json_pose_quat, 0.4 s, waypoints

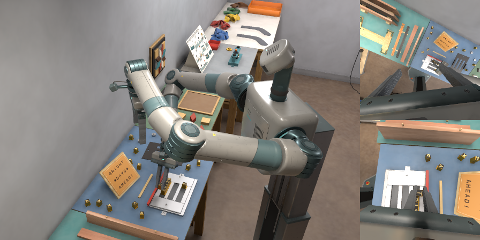R 459 -239 77, 24 29 -93, 77 -64 0, 19. L 570 -102 544, 0 0 -100, 0 -100 0, 128. Base. Camera 729 989 1359, -23 -79 -57, -96 26 3
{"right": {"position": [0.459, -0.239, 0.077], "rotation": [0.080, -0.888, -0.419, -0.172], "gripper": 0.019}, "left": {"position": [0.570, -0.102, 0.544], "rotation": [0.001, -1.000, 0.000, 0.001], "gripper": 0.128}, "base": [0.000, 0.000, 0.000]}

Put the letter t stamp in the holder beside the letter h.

{"right": {"position": [0.458, -0.220, 0.076], "rotation": [0.090, -0.865, -0.464, -0.168], "gripper": 0.000}, "left": {"position": [0.569, -0.103, 0.544], "rotation": [0.001, -1.000, 0.000, 0.000]}}
